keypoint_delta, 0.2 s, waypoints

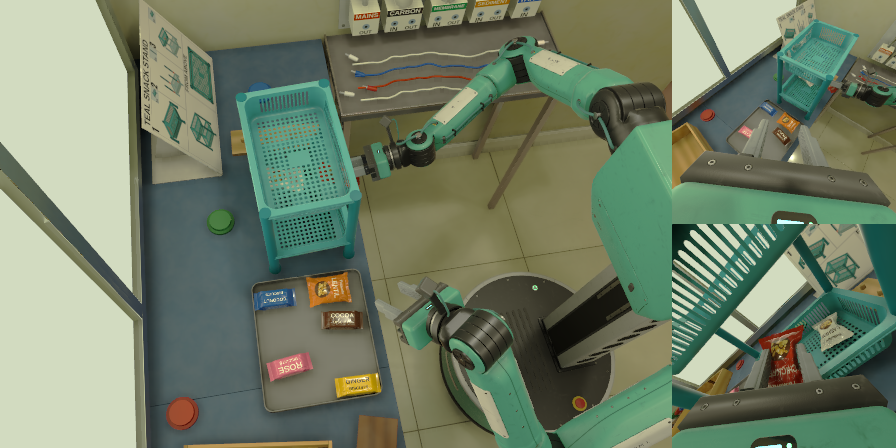R 44 1262 747, -95 21 -21, -6 54 84, 38. L 130 989 330, -52 66 54, 77 9 64, 45. Base. Camera 1433, 3 90 43, 100 -3 0

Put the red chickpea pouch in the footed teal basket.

R453510485499499506501498497 L500500500 B500500500
